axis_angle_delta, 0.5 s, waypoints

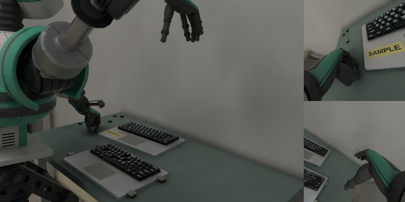R 418 -265 454, 0 0 -100, 100 0 0, 96, tips 15 -12 123, 21 106 124, 4 106 125, -13 107 122, -28 104 102. L 437 234 1, 2 1 -100, -88 -48 -2, 5, tips 17 -31 107, 18 -58 108, 6 -44 73, -10 -40 66, -21 -39 59. Base. Camera -252 -855 500, 67 69 -26, 72 -69 2

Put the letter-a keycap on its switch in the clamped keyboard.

right position: 0.0 0.0 0.0
left position: 2.7 -3.4 3.7; rotation: 0.00 0.00 -1.00 20.7; gripper: 0.3; thumb: 0.1 -0.1 -0.1; index: 0.1 0.1 -0.2; middle: 0.0 0.0 -0.3; ring: 0.0 0.0 -0.3; little: 0.0 0.0 -0.2
base: 0.0 0.0 0.0
